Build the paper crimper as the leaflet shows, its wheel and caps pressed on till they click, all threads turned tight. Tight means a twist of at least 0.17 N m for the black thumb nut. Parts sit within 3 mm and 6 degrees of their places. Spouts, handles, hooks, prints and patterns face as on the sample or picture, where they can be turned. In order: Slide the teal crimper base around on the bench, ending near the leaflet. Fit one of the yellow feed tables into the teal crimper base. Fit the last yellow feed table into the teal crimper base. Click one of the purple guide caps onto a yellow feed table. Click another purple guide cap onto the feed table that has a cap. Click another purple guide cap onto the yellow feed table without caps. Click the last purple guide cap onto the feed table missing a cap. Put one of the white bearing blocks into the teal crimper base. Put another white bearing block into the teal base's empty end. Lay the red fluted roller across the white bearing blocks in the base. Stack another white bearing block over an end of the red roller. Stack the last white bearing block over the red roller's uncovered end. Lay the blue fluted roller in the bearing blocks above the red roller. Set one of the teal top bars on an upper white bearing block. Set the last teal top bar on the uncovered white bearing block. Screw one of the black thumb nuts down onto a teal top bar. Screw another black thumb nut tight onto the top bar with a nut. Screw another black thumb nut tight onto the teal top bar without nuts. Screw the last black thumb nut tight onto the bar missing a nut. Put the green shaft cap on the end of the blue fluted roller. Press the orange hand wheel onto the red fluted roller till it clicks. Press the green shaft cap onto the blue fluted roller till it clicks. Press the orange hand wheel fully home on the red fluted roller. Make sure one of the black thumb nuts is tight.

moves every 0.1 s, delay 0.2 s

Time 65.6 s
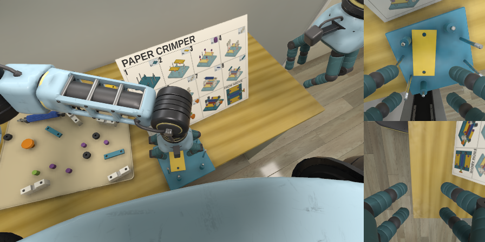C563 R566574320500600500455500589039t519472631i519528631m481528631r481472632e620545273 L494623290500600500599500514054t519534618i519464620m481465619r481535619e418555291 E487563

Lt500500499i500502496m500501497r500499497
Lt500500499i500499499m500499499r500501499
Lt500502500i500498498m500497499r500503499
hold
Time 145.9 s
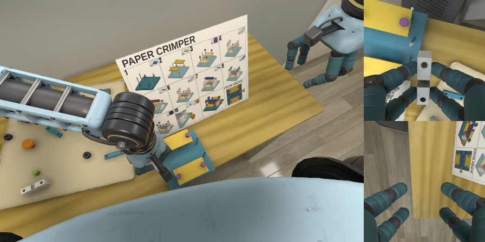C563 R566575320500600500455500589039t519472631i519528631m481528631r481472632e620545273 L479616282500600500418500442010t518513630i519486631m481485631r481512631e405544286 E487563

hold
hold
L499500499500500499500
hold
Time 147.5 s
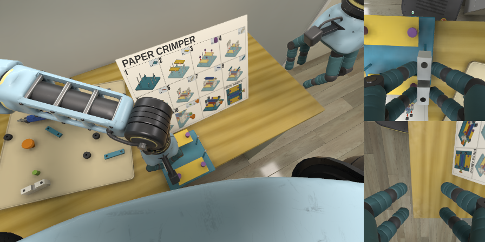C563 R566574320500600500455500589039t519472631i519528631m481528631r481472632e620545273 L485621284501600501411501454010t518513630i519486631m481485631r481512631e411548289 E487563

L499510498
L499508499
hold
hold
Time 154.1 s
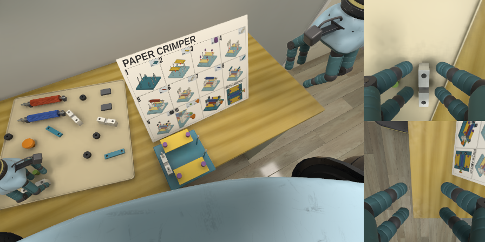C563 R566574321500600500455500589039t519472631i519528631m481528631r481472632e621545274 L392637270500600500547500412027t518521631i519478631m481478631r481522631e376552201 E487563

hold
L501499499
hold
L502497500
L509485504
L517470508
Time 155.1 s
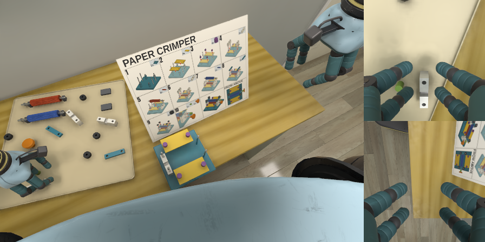C563 R566574321500600500455500589039t519472631i519528631m481528631r481472632e621545274 L398630274500600500547500412027t518521631i519478631m481478631r481522631e375552204 E487563

L521485509
L512493505500500500500
hold
hold
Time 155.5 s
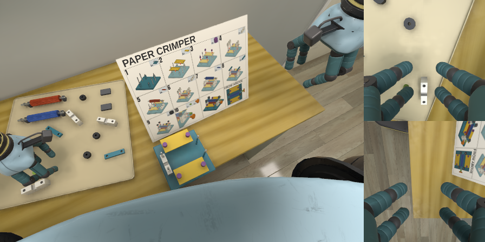C563 R566574321500600500455500589039t519472631i519528631m481528631r481472632e620545274 L406619278500600500547500412027t518521631i519478631m481478631r481522631e373551211 E487563

hold
L500500499
L498501498
L491508494
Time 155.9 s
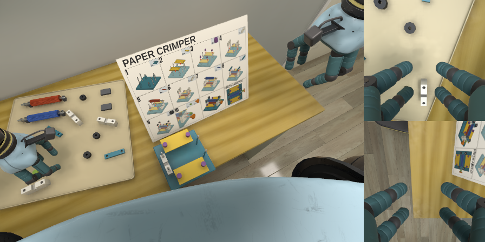C563 R566574321500600500455500589039t519472631i519528631m481528631r481472632e621545273 L408618279500600500547500412027t518521631i519478631m481478631r481522631e373550213 E487563

L481515489
L470524483e509507473
L461530479
L457534476
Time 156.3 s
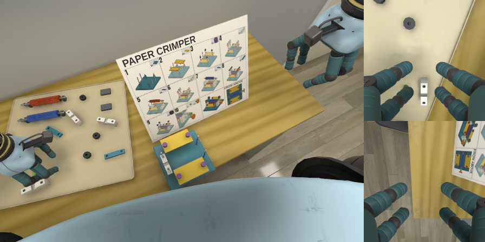C563 R566574321500600500455500589039t519472631i519528631m481528631r481472632e620545273 L405621277500600500547500412027t518521631i519478631m481478631r481522631e373551210 E487563

L456536475
L461532478
L468526482
L478517488
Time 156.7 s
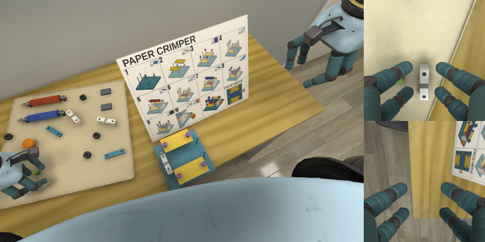C563 R566574321500600500455500589039t519472631i519528631m481528631r481472632e621545274 L392631271501600500547500412027t518521631i519478631m481478631r481522631e376552201 E487563

L487509492
hold
hold
L500500499
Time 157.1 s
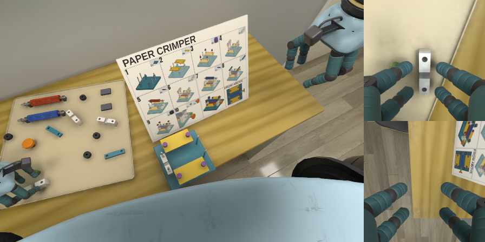C563 R566574321500600500455500589039t519472631i519528631m481528631r481472632e621545274 L385637267500600500547500412027t518521631i519478631m481478631r481522631e378552197 E487563

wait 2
L510500504
L519500508
L525500511
L526499512
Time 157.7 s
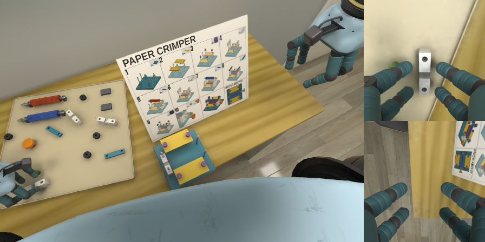C563 R566574321500600500455500589039t519472631i519528631m481528631r481472632e621545274 L386637268500600500547500412027t518521631i519478631m481478631r481522631e378552197 E487563

L519499509
L511499505
hold
hold
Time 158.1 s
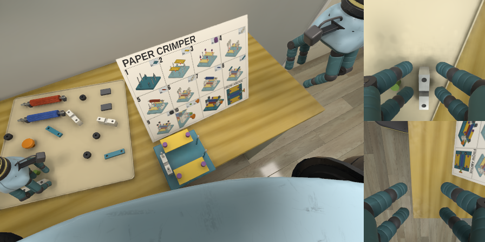C563 R566574321500600500455500589039t519472631i519528631m481528631r481472632e620545273 L393637271500600500547500412027t518521631i519478631m481478631r481522631e375552203 E487563

L501500499
hold
L502497500
L509485504e500502499
L517470508e500504503
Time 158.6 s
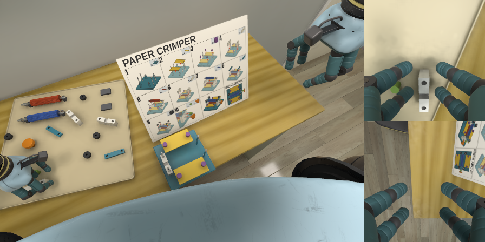C563 R566574321500600500455500589039t519472631i519528631m481528631r481472632e621545274 L394637271500600500547500412027t518521631i519478631m481478631r481522631e375552204 E487563

L527455513
L533447516
L533455516
L530470514
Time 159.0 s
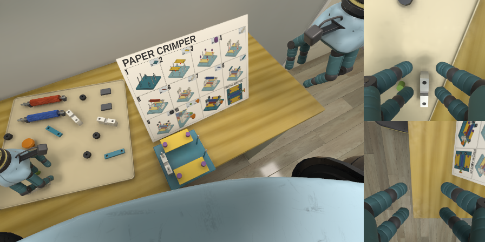C563 R566574321500600500455500589039t519472631i519528631m481528631r481472632e621545274 L399628274500600500547500412027t518521631i519478631m481478631r481522631e375552204 E487563

L521485509
hold
hold
hold
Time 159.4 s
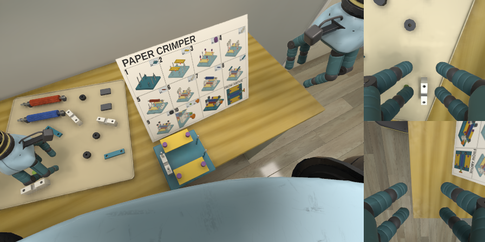C563 R566574321500600500455500589039t519472631i519528631m481528631r481472632e620545273 L407618279500600500547500412027t518521631i519478631m481478631r481522631e373551211 E487563

hold
hold
L491507495
L481515490
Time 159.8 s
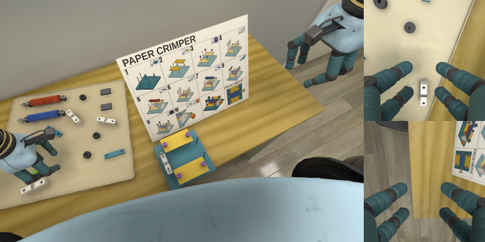C563 R566574321500600500455500589039t519472631i519528631m481528631r481472632e620545274 L408618279500600500547500412027t518521631i519478631m481478631r481522631e373551212 E487563

L469525483
L461531478
L457534475
L456535475e512505472
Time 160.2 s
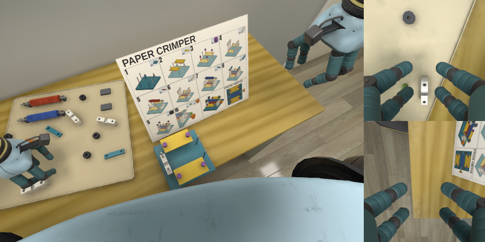C563 R566574321500600500455500589039t519472631i519528631m481528631r481472632e620545273 L402623276500600500547500412027t518521631i519478631m481478631r481522631e374551208 E487563

L461531478
L468525482
L479517487
L487509492
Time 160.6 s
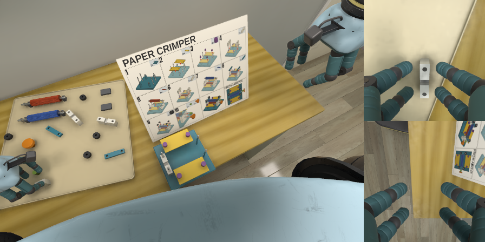C563 R566574321500600500455500589039t519472631i519528631m481528631r481472632e621545274 L389634269501600500547500412027t518521631i519478631m481478631r481522631e377553199 E487563

L494504496
hold
L500500499
hold
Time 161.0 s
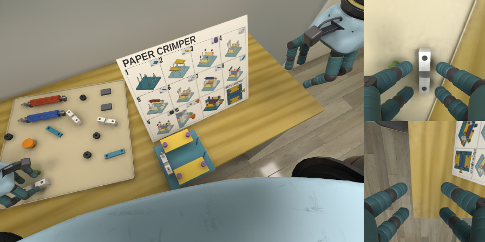C563 R566575321500600500455500589039t519472631i519528631m481528631r481472632e621545274 L385637267500600500547500412027t518521631i519478631m481478631r481522631e378553197 E487563

hold
L501506499
L501511499
L501513499
L501511499
L501508499
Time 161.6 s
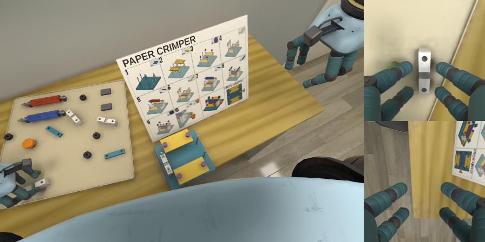C563 R566574321500600500455500589039t519472631i519528631m481528631r481472632e620545274 L385638267500600500547500412027t518521631i519478631m481478631r481522631e378553197 E487563

L500506499t500496500i500505500m500505500r500494500
L500504499
L500503499t500496500i500505500r500494500
Lt500496500i500505500m500505500r500494500
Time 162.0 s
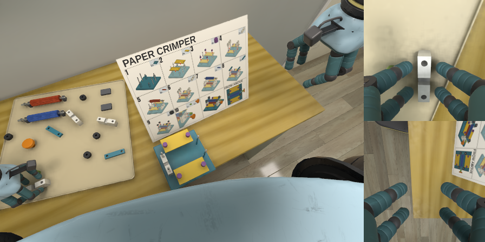C563 R566575321500600500455500589039t519472631i519528631m481528631r481472632e621545274 L385642267500600500547500412026t518521631i519479631m481479631r481521631e377553199 E487563

Lt500496500i500505500m500505500r500494500
Lt500496500i500505500m500505500r500494500
Lt500496500i500501500m500499500r500499499
Lt500497498i500507497m500507497r500492496
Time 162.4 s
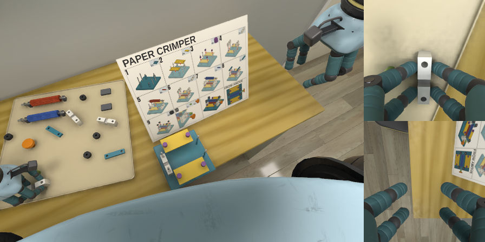C563 R566575321500600500455500589039t519472631i519528631m481528631r481472632e621545274 L385642267500600500547500412014t518515631i519485631m481484631r481514632e377552199 E487563

Lt500492497i500515494m500515494r500484493
L501498499t500489495i500521490m500521490r500479490
L503487501500501500500m500520491r500480491
L508475504500503500500i500519491
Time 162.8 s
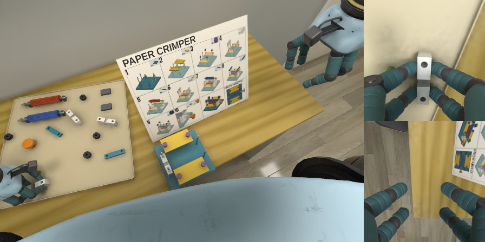C563 R566575321500600500455500589039t519472631i519528631m481528631r481472632e621545274 L385642267500600500547500412011t518514630i519486631m481485631r481513631e377552199 E487563

L522468515500510500500
L537468525500516500500
L550474534499522500500
L557480539500524500500
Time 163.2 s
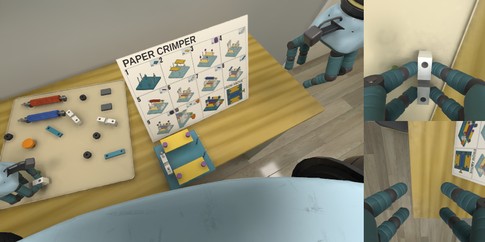C563 R566574321500600500455500589039t519472631i519528631m481528631r481472632e621545274 L387637268500600500544500410010t518513630i519487631m481486631r481512631e377552199 E487563

L561484541500525500500
L563486541500525499500
L565486538500526499500e497492581
L567487534500526499500e504490581
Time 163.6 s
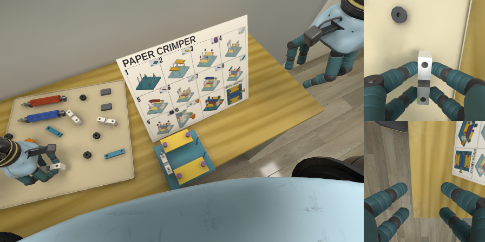C563 R566575321501600500455500589039t519472631i519528631m481528631r481472632e621545274 L403630280500600500522500402010t518513630i519487631m481486631r481512631e372551214 E487563

L569486528501526499500e513489579
L571486521501525499500e520490576
L573486513501525499500e524490571
L575486506500525499500e532492570
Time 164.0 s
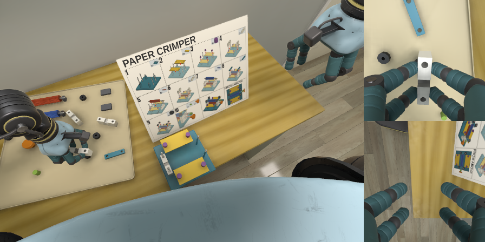C563 R566575320501600500455500589039t519472631i519528631m481528631r481472632e621545273 L423626291500600499494499400010t518513630i519487631m481486631r481512631e372549239 E487563

L575486502500526499500e538493567
L576487500500526499500e545494565
L576487499500526499500e550493561
L576487499500525499500
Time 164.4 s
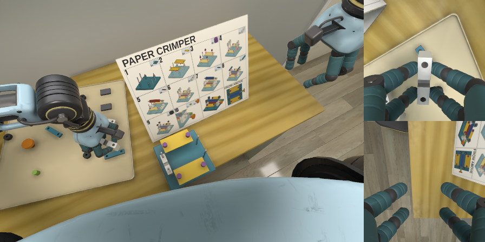C563 R566574320501600500455500589039t519472631i519528631m481528631r481472632e620545273 L446621295499600499468499405010t518513630i519487631m481486631r481512631e381545261 E487563

L576487499500525499500
L576487499500525499500
L576486499500526498500
L575487499500526498500
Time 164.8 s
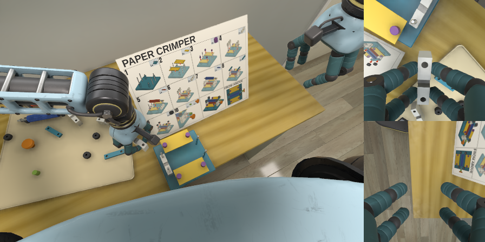C563 R566574320501600500455500589039t519472631i519528631m481528631r481472632e620545273 L469618295499600499443499418010t518513630i519487631m481486631r481512631e397544280 E487563

L575488499500526498500
L573492499501525499500
L562501499501522499500
L548511499501519498500
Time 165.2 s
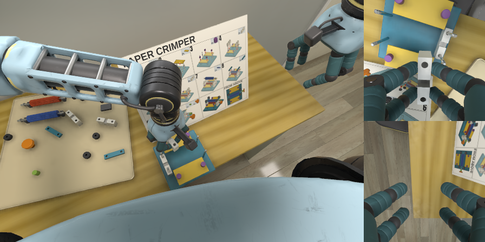C563 R566575320500600500455500589039t519472631i519528631m481528631r481472632e620545273 L492614295499600499423499436010t518513630i519487631m481486631r481512631e418544291 E487563

L530513499500513498500
L515510499
L506505500
hold
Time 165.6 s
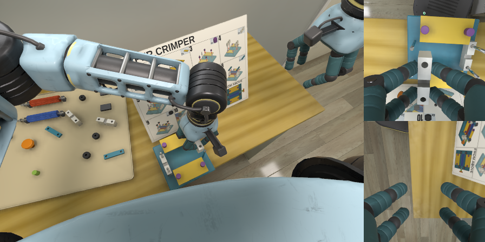C563 R566575320500600500455500589039t519472631i519528631m481528631r481472632e620545273 L509615295499600499411499454010t518513630i519487631m481486631r481512631e433546295 E487563

hold
hold
hold
L499499499
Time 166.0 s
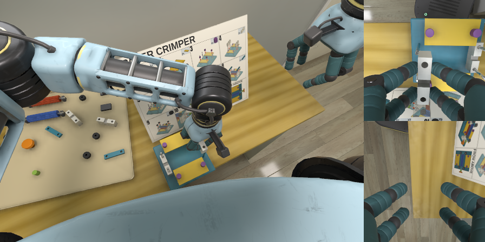C563 R566574320500600500455500589039t519472631i519528631m481528631r481472632e620545273 L511617296500600499410500457010t518513630i519487631m481486631r481512631e436547295 E487563

hold
hold
L498499499
hold
hold
L498499498
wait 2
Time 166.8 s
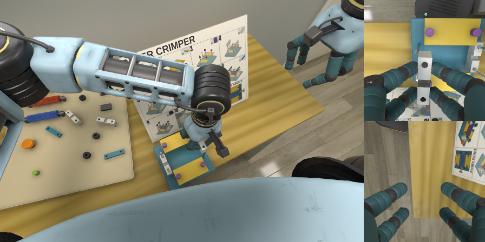C563 R566574320500600500455500589039t519472631i519528631m481528631r481472632e620545273 L510617296500600499410500457010t518513630i519487631m481486631r481512631e435547295 E487563

hold
L505501501501498500500
L509504503501497500500
L509507503
L506510502
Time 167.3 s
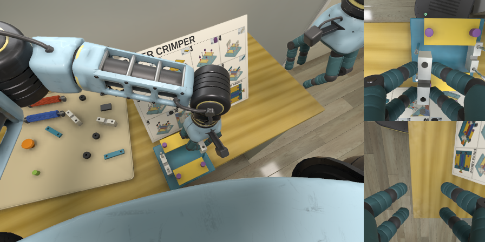C563 R566574320500600500455500589039t519472631i519528631m481528631r481472632e620545273 L510616296500600499410500456010t518513630i519487631m481486631r481512631e435547295 E487563

L502510500500499499500
L500509500
L499507499
L499507499
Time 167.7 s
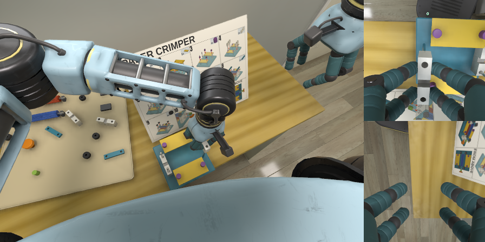C563 R566575320500600500455500589039t519472631i519528631m481528631r481472632e620545273 L513619297500600500411500454010t518513630i519487631m481486631r481512631e438548295 E487563

L499509499
L500510499r500482491
L500511499
L499510499
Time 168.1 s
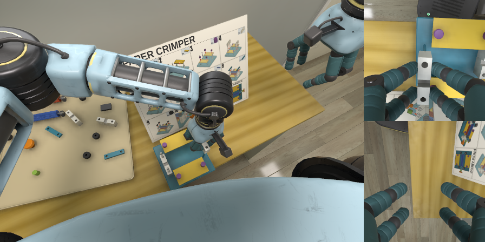C563 R566574320500600500455500589039t519472631i519528631m481528631r481472632e620545273 L513622297501600500411500454010t518513630i519487631m481486631r481512631e438549295 E487563

L499507499
hold
hold
hold
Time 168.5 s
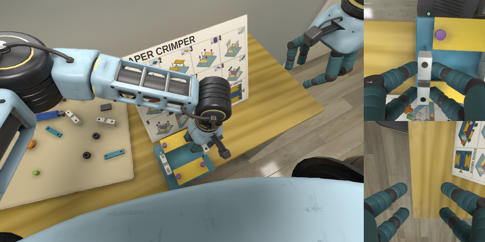C563 R566575320500600500455500589039t519472631i519528631m481528631r481472632e620545273 L513625297501600500411501454010t518513630i519487631m481486631r481512631e438551295 E487563

L499500498
hold
L499502498
L499512499
L499525499
L500535499
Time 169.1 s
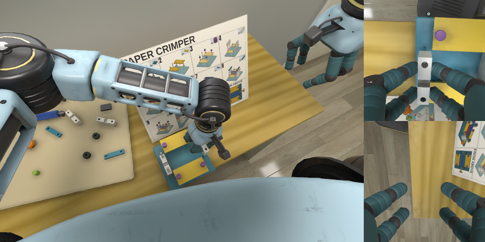C563 R566574320500600500455500589039t519472631i519528631m481528631r481472632e620545273 L513626297501600500411501454010t518513630i519487631m481486631r481512631e438551295 E487563

L500538499
L500530499
L499519498t500492497i500514494m500515494r500486495
L499509499t500497499i500505498m500505498r500495498
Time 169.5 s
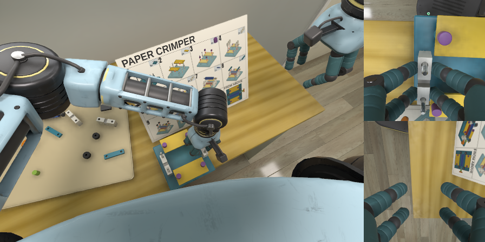C563 R566574320500600500455500589039t519472631i519528631m481528631r481472632e620545273 L513635297501600499411500454010t518513630i519487631m481486631r481512631e440556295 E487563

L499504498t500501500i500499500m500499500r500501500
Lt500503500i500497500m500497500r500503500
Lt500503500i500497500m500497500r500503500
hold
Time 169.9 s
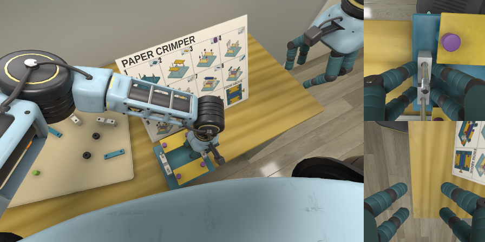C563 R566574320500600500455500589039t519472631i519528631m481528631r481472632e620545273 L513640297501600500411501454012t518514631i519486631m481485631r481513631e441558294 E487563

L499500499i500498500r500503500
Lt500501500i500498500r500503500
Lt500501500
L499497499t500501500m500499500
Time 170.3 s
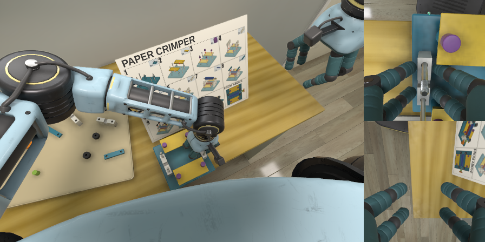C563 R566575320500600500455500589039t519472631i519528631m481528631r481472632e620545273 L513640297501600500411501454018t518517631i519482631m481482631r481517631e441558294 E487563

L499485499500498500500
L499470499500493501500t500507501i500494500m500494500r500506500
L497454499500481501500t500508501i500492500m500492500r500508500
L492445500500468501500
L478447499499458501500
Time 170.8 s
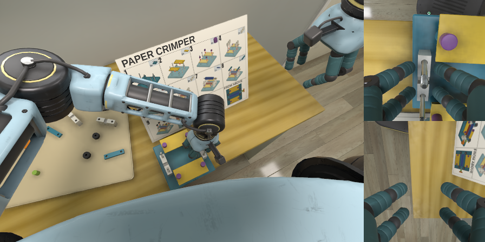C563 R566575320500600500455500589039t519472631i519528631m481528631r481472632e620545273 L513637297501600500412500452023t518520631i519480631m481480631r481520631e440557294 E487563

L463455499499453502500
L448471500498451502500
L439486500498451502500
L434498500498451501500
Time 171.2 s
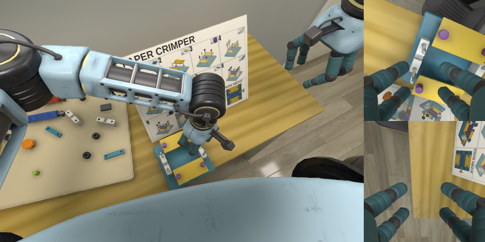C563 R566575320500600500455500589039t519472631i519528631m481528631r481472632e620545273 L509623297500600499431500427036t518526632i519474631m481474631r481526631e433549295 E487563

L432505500498450501500
L431508500497450501500
L431509499497450500500e438499467
L431509499497450500500
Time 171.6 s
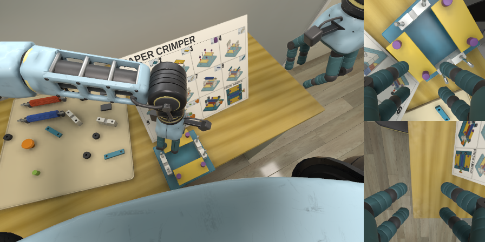C563 R566574320500600500455500589039t519472631i519528631m481528631r481472632e620545273 L489618297500600497483497402036t518526632i519473631m481473631r481526631e415547290 E487563

L430508499498450500500
L431508499498450500500
L431509499498450500500
L431509500498451500500
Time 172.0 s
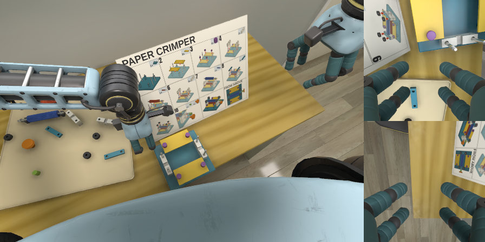C563 R566575320500600500455500589039t519472631i519528631m481528631r481472632e620545273 L468621298503600495535494407036t518526632i519473631m481473631r481526631e396547279 E487563

L431509501498451500500
L432509504498451499500
L433509509499451499500
L435509515499451499500
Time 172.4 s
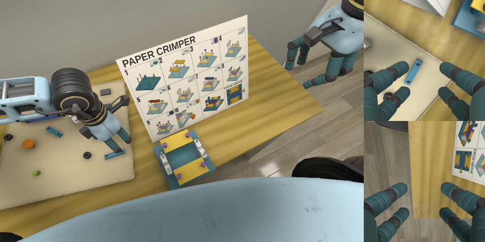C563 R566575320500600500455500589039t519472631i519528631m481528631r481472632e621545273 L448623298506600495578492437036t518526632i519473631m481473631r481526631e381548262 E487563

L437509522500451499500
L439509529500451499500
L442508534500451499500e496500489
L443508536500451499500e499499497
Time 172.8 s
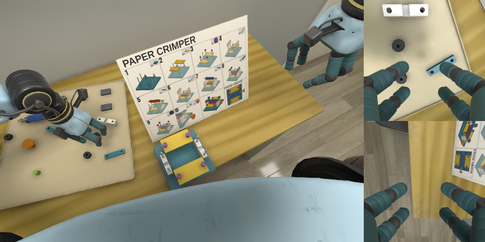C563 R566575320500600500455500589039t519472631i519528631m481528631r481472632e621545273 L428626302510599498598490485036t518526632i519473631m481473631r481526631e374550247 E487563

L445508538501451499500
L445508538501450500500
L446508539502450500500
L446508539502451500500
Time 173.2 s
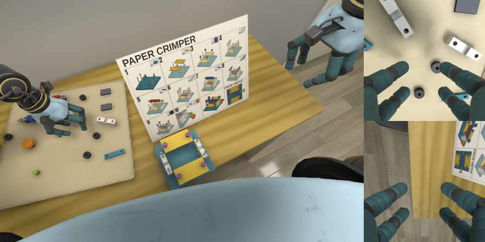C563 R566574320500600500455500589039t519472631i519528631m481528631r481472632e621545273 L410629313512599503592488537036t518526632i519473631m481473631r481526631e374550245 E487563

L446508539503451500500
L446508539503451500500
L447508539503451500500
L447508540502451500500e515507532
